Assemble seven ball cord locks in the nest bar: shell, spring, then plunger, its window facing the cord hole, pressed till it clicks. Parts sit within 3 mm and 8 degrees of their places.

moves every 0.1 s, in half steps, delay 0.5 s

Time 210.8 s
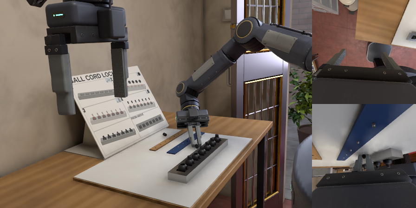C511 R529587495504567426600500505011e578498507 L477521357500600500546500589110e548444328

R502440496504498502500
R501432487514492502497
R497438475530486501497
R493462458550478505497
R494486448563472511497
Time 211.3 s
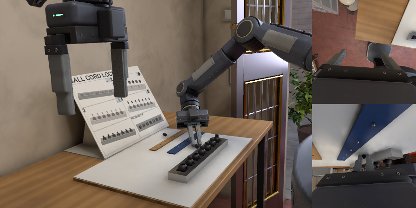C511 R529587495504567426600500505011e580497507 L477521357500600500546500589110e548444328

R494496441569468516500
R494498446570468518497
R493498445569468522497
R493496443567470526497
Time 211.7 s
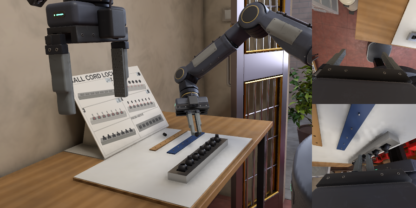C511 R529574491507577437599500512011e581480499 L477521357500600500546500589110e548444328

R495498450558472528497
R495498455551474528497e484460387
R494498463542478524497e478474385
R495498470531484519497e479484398
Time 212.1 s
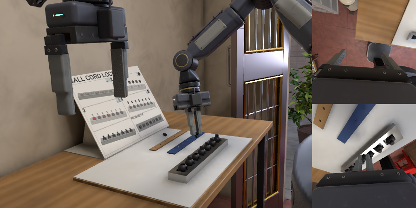C511 R527574480506598483594500534011e580461479 L477521356500600500546500589110e548444328

R500498480520490515497e484492418
R501498487513494510497e488498430
R500500489513494510500e488502424
R498500488513492510500e488508413
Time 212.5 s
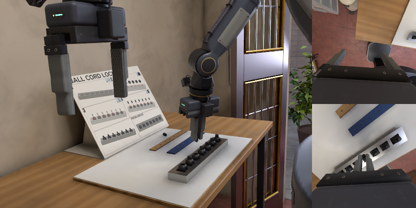C511 R526574470487597522586500552011e577452455 L477521356500600500546500589110e548444328

R499500487513492510497
R502502486513492510497
R504506486514494508497e488562311
R504502486514494508497e501606273
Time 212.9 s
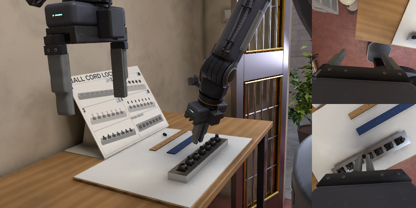C511 R525573466476591534582500558011e574451439 L477521356500600500546500589110e548444328

R498498484516492513497e518640280
R499500482519490517497e530648324
R495502487516490518497e528616386
R498502495509494510500
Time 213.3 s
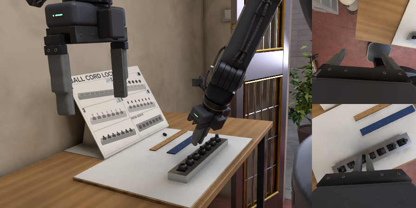C511 R525574463468585541578500563011e572457410 L477521356500600500546500589110e548444328

R502500501501498503497
R504500502500500500497
R504500502500500500497
R503500499
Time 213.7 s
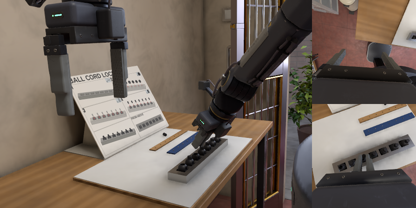C511 R524575459457576548574499567011e577484374 L477521356500600500546500589110e548444328

R502502501
R502506501
R502510501498500499497
R502510501498500499497
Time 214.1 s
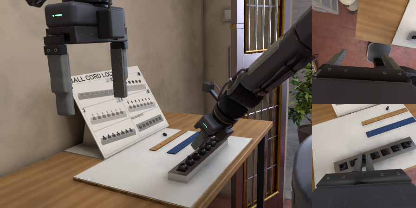C511 R524575459454574549573500568011e577487372 L477521356500600500546500589110e548444328

R504512502500500500497
R504512502500500500497
R503510499500500500497
R502510501
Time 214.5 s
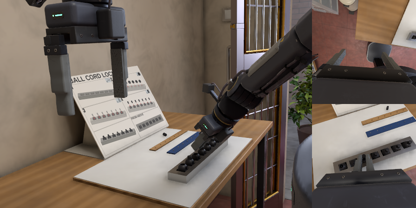C511 R524576459454574549573500568011e577488372 L477521356500600500546500589110e548444328

R502508501
R502504501
hold
R502500501500500500512
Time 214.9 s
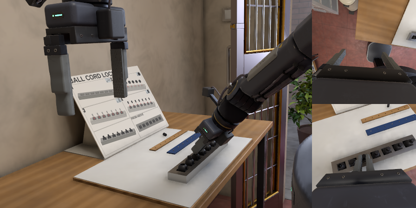C511 R524578459455575549573500568011e576491371 L477521356500600500546500589110e548444328

hold
hold
hold
hold
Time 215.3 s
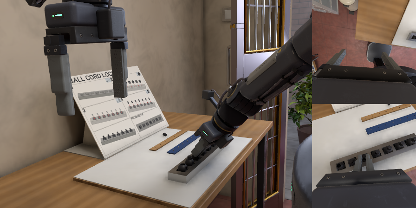C511 R524580459455575549573500568011e575493370 L477521356500600500546500589110e548444328

hold
hold
hold
hold
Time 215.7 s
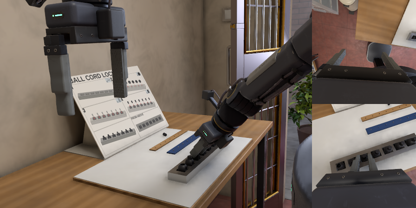C511 R524580459455575549573500568023e575492370 L477521356500600500546500589110e548444328

hold
R504498502
R506498502
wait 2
R502498501498500499500
R502496501490496492500e484456534
R502492501482490482500
R501494503476488475500e465376620
R499496502474486474500e471382637
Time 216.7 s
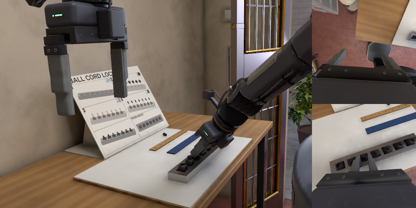C511 R524580459455575549573500568023e575493370 L477521356500600500546500589110e548444328

R499496502474484474500e477426607
R499496502472482469500e474480558
R502500501467480458500
R506500502468480452500
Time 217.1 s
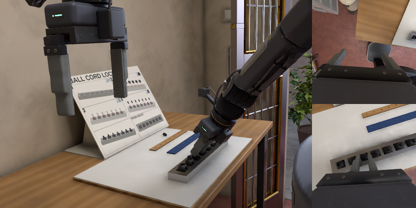C511 R524579459461584538569499572023e570477385 L477521356500600500546500589110e548444328

R507498505472482458500
R506500502482488471500
R504504502
R504506500497498497484
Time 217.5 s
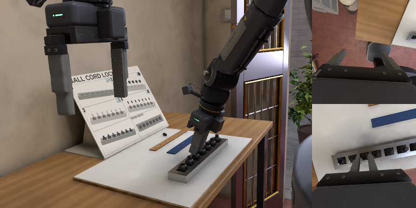C511 R523579459479597515560501580023e564469401 L477521356500600500546500589110e548444328

hold
R502502501
hold
hold
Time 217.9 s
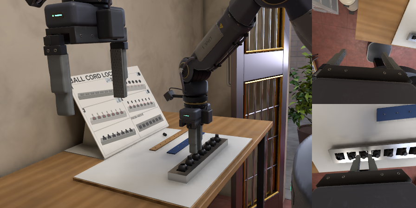C511 R524579460500600500552500585023e557473406 L477521356500600500546500589110e548444328

hold
hold
hold
R502506501
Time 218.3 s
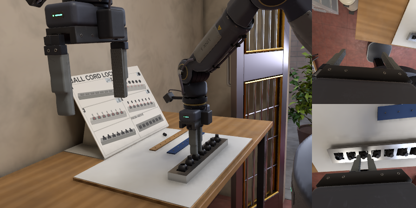C511 R524580460500600500552500585011e557473407 L477521356500600500546500589110e548444328

R502512501500502500500
R502514501
R502518501
hold
R504514502
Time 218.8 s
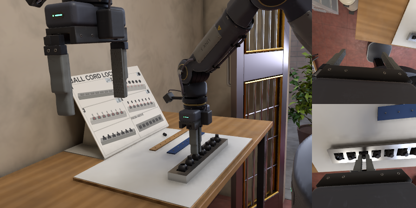C511 R524580460500600500552500585011e556474407 L477521356500600500546500589110e548444328

R504508502
R504500502500500500513
hold
R504500502
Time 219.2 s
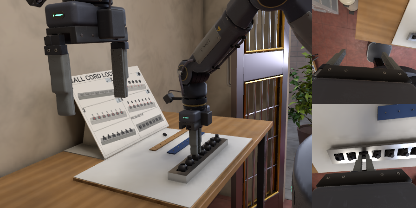C511 R524580459500600500553500585010e556474407 L477521356500600500546500589110e548444328

hold
hold
hold
hold
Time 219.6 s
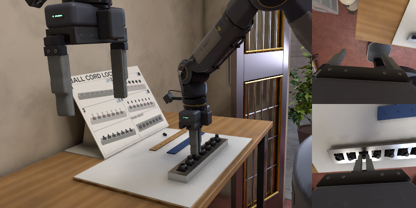C511 R524580460500600499553500585010e556474407 L477521356500600500546500589110e548444328

hold
R502478501
R501462503500498500500
R498462514499486497500
R494478530497472492497
R488490549494454484500
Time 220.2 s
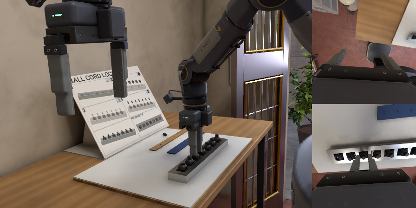C511 R524580460500600500553500585023e556474407 L477521356500600500546500589110e548444328

R485498563493442480500
R482500568494436478500
R482500570497432477500
R484498569500432478500
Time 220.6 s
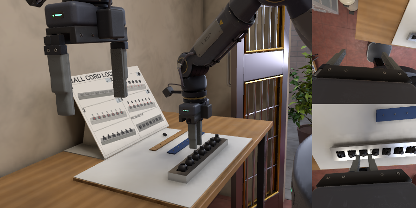C511 R524574461502600499547500588023e557471409 L477521356500600500546500589110e548444328

R483498571505432478500e466550525
R483500571507432479500e463568500
R482500568509432478500e463580485
R482500568513432479500e471574481
